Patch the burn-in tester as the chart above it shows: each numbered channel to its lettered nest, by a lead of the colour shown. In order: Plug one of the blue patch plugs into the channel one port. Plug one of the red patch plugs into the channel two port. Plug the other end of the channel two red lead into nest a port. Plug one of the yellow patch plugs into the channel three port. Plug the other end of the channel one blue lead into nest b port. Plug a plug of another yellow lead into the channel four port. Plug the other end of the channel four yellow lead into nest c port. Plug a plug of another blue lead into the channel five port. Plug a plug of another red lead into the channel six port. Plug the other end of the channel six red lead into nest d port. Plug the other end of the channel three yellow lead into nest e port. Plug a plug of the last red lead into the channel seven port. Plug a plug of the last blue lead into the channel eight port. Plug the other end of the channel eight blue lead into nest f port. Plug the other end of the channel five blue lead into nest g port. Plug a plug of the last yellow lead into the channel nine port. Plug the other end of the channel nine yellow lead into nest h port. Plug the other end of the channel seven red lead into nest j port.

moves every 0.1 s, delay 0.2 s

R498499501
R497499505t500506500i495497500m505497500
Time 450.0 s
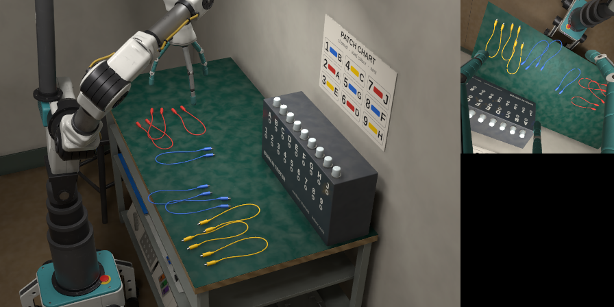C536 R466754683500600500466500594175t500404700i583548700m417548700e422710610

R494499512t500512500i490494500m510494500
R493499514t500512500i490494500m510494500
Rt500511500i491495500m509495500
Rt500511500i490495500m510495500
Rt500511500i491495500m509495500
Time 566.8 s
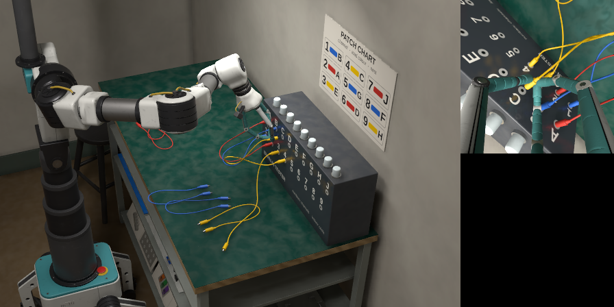C536 R533822714543590500449524582004t500485698i503503696m494503699e464742632

R506499503501500500500
R505498502503500501500
R505497502505500502500
R505497501508500503500t500519493i484489492m521484488
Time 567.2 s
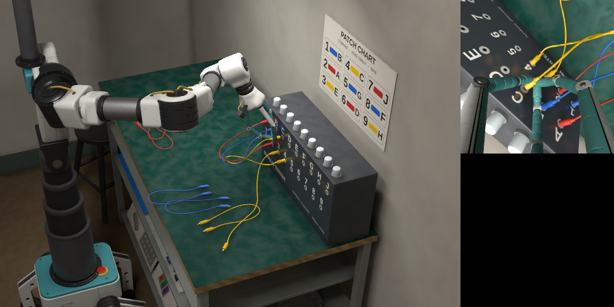C536 R535823715543590500449524583004t500485698i503504696m495503699e464743633

R506497500509500503500t500521492i481487490m524482486
R506497500510500503500t500524491i477485488m527480484
R506497500511500503500t500524490i475483486m528479482
R505497500511500504500
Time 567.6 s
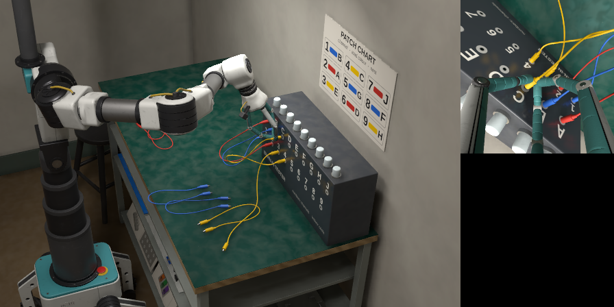C536 R536822715540591507449516584004t500486697i503504696m495504699e463744629

R506498499511500504500i476483487
R506498500511499504500
R507497500511500503500
R507497500511500503500
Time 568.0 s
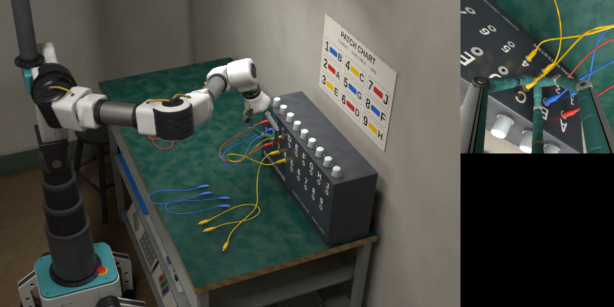C536 R536822715535592519448502586003t500487697i504504696m496504698e461746625

R507497500511500503500
R507498500511500503500t500523491i475483486m527477482e494505488
R508498500511499503500
R508497500510500503500
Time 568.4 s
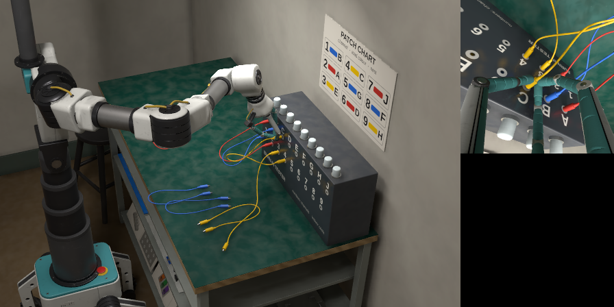C536 R536822715531591529449490585003t500487697i504505696m496504698e460748621

R508497501510500503500
R508497502510500502500
R507498501509500502500
R506497501508500502500
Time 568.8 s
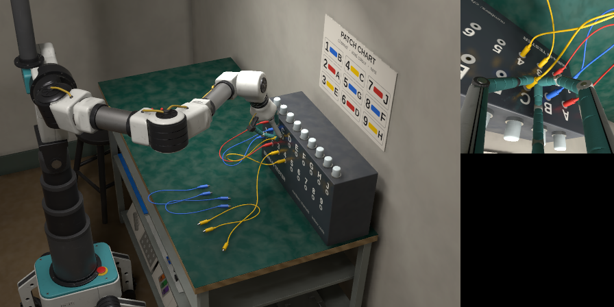C536 R537822715527589537449481584003t500487697i504504696m497504698e458750618

R506497502506500501500i474484486m525477483
hold
hold
hold
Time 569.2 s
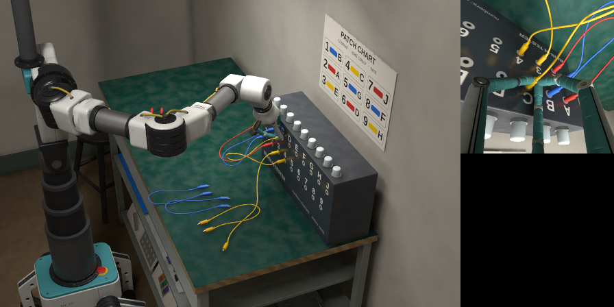C536 R538822715525586544450472582003t500487697i505504696m497504698e457751617

R504497503t501521492i474485487m525480484
R501497502t500510497i487492495m512489494
R497497501t500499500i500500501m499500500
R497497500i501500500m499500500
R497497500t500499500i501501500m499500500
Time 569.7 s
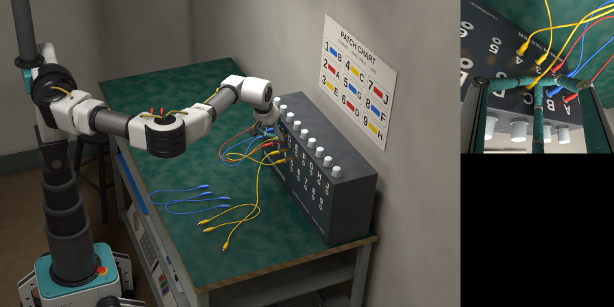C536 R538822715525586544450472582005t500486697i505505697m497505699e457751616

Rt500499500i501501499m499501500
Rt500497500i502501500m497501500
Rt500496500i503501500m497502500
Rt500497500i504502500m496502500
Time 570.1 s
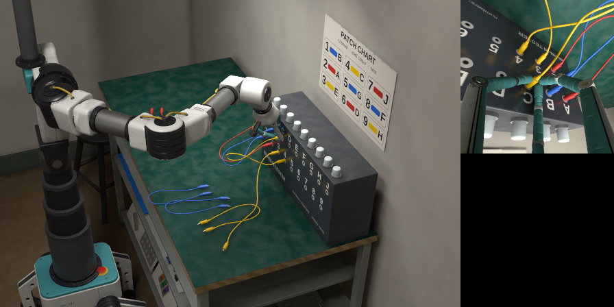C536 R538821715525586545450472582009t500484697i507506697m495506699e456751615

Rt500497501i506503501m491504500
Rt500498502i507503502m491504501
Rt500500502m492502501
R498499501m493502501
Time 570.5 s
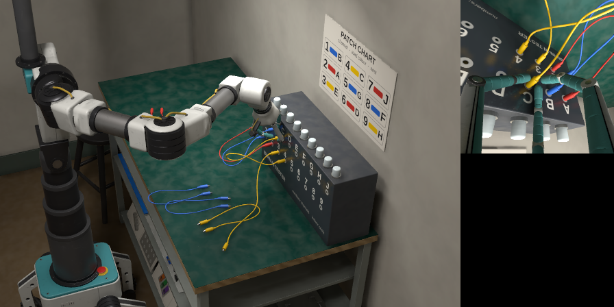C536 R537821715525586545450472582022t500479698i514509698m488509699e456751615

Rm492501500
Rm492502501
Rm492502501
Rm491502502
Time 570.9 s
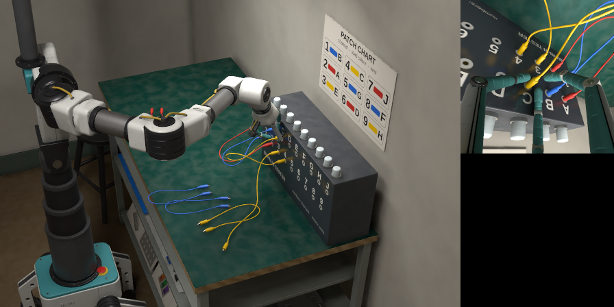C536 R537821715525586545450472582025t500480699i517510699m486510698e456751614

hold
Rm491502502
R498494501t500501500m491501501
R494486499m491501501
R484478496
R468473490499501500500e483491478
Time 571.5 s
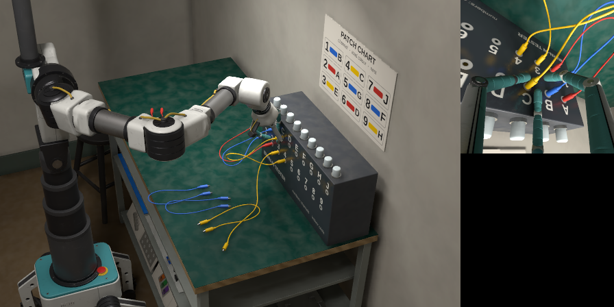C536 R536821715526586545449472582027t500481699i517510699m482511699e456751614

R452480486497502499500t500499500m502500500e478493472
R440492486494504498500m505499499
R436512490492505497500i501500500m506499499
R438530496490507497500
